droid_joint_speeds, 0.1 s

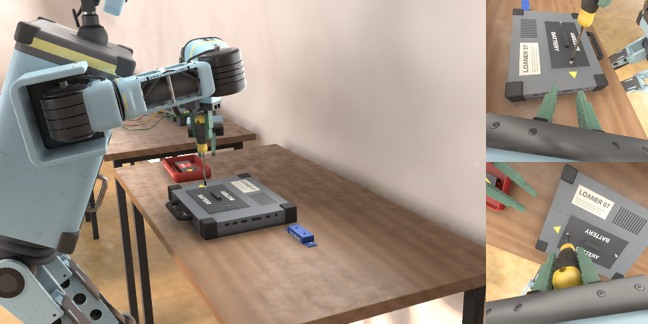R joints 122 -11 -89 89 -83 87 51, 358 154 206, 2 3 -100, 75 -66 -1, 33. L joints 56 76 -45 111 -56 69 -80, 381 279 119, -11 -76 -64, -99 15 -1, 30. Torso joints 434. Base. Camera 172 -1446 584, 18 94 -28, 98 -20 -5

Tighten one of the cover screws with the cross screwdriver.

[-0.09, 0.06, 0.10, 0.09, -0.08, 0.01, -2.08, 1.00, 0.00, 0.00, 0.00, 0.01, 0.00, 0.00, 0.01, 0.73, 0.000, 0.000, 0.000, 0.00]
